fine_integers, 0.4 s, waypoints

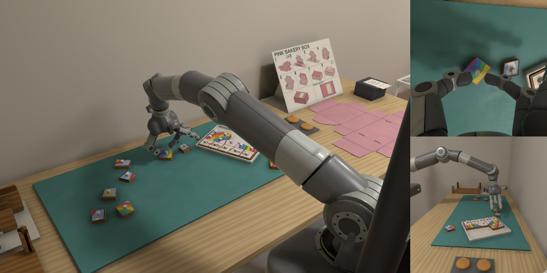R 836 8 50, 15 -15 -98, -4 -99 14, 21, tips 0 -24 158, 30 124 157, 0 21 161, -30 124 157. Base. Camera -216 596 806, 70 -51 -51, -59 -81 0
83644,785,5002,29853,-430,2335,2101,0,-2351,15829,3034,12414,15732,0,2080,16058,-3034,12434,15715,0,0,0

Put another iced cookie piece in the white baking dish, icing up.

83658,709,4164,29853,-295,2338,1026,0,-1851,15829,3034,12425,15719,0,1480,16058,-3034,12444,15704,1,0,0
